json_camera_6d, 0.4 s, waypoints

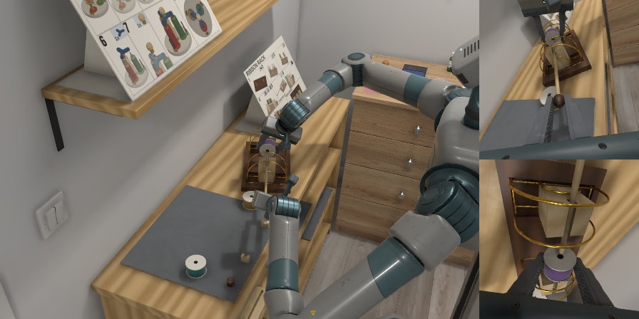R 101 -41 1780, -28 40 88, -93 -32 -15, 57. L 81 124 1545, -14 -3 99, 94 31 14, 21. Base. Camera 1894, 0 -82 -57
{"right": {"position": [0.101, -0.041, 1.780], "rotation": [-0.221, 0.861, -0.459, -0.935, -0.321, -0.151], "gripper": 0.057}, "left": {"position": [0.081, 0.124, 1.545], "rotation": [0.315, -0.949, 0.013, 0.939, 0.313, 0.141], "gripper": 0.021}, "base": [0.000, 0.000, 0.000]}

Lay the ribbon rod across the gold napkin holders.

{"right": {"position": [0.100, -0.038, 1.774], "rotation": [-0.229, 0.859, -0.457, -0.935, -0.325, -0.144], "gripper": 0.047}, "left": {"position": [0.082, 0.117, 1.555], "rotation": [0.314, -0.949, 0.013, 0.939, 0.313, 0.142], "gripper": 0.000}, "base": [0.000, 0.000, 0.000]}
